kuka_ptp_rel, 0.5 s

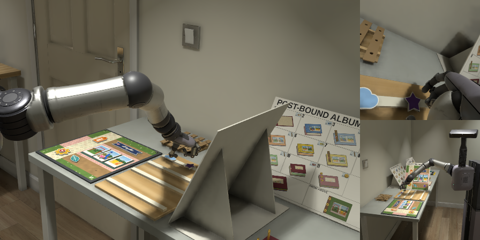R joints 113 54 33 84 61 44 -70, 580 -388 851, 17 11 -98, 55 -83 0, 29, tips 13 11 91, 13 68 92, 5 36 63, -8 34 55. Torso joints 759. Base. Camera -723 -888 1509, 87 35 -35, 38 -92 3

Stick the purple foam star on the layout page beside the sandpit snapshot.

PTP_REL {A1 -0.95, A2 0.16, A3 0.44, A4 -1.85, A5 0.92, A6 -1.23, A7 -1.82}
GRIP(28.5)
